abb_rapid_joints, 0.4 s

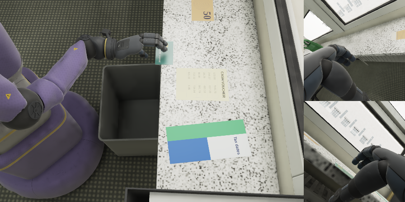R joints 10 16 -36 75 -75 -75 109, 489 -327 736, 53 -54 -65, 46 -47 76, 77, tips 29 -10 105, 26 83 106, 7 83 106. L joints 76 7 -71 94 34 -98 73, 527 -22 1007, 0 0 -100, -100 0 0, 83, tips 17 11 104, 26 -92 107, 7 -92 107. Torso joints 352. Camera 188 -694 1417, 25 33 -91, 74 -67 -4
T_ROB_R: MoveAbsJ [10.3,15.5,-35.7,74.8,-75.0,-75.2,109.3], vmax, fine, tool0;
T_ROB_R: g_MoveTo 77.2;
T_ROB_R: Set_thumb [29.2,-9.5,104.5];
T_ROB_R: Set_index [26.3,83.3,106.3];
T_ROB_R: Set_middle [7.2,83.3,106.3];
T_ROB_L: MoveAbsJ [76.4,7.1,-71.2,94.1,34.5,-98.3,72.9], vmax, fine, tool0;
T_ROB_L: g_MoveTo 82.6;
T_ROB_L: Set_thumb [16.8,10.8,104.2];
T_ROB_L: Set_index [26.3,-91.8,106.6];
T_ROB_L: Set_middle [7.2,-91.8,106.6];
Set_torso [351.6];

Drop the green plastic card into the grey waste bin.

T_ROB_R: MoveAbsJ [16.1,12.3,-40.1,56.2,-88.5,-82.5,125.0], vmax, fine, tool0;
T_ROB_R: g_MoveTo 61.9;
T_ROB_R: Set_thumb [16.8,-1.6,105.6];
T_ROB_R: Set_index [26.3,75.0,106.3];
T_ROB_R: Set_middle [7.2,75.0,106.3];
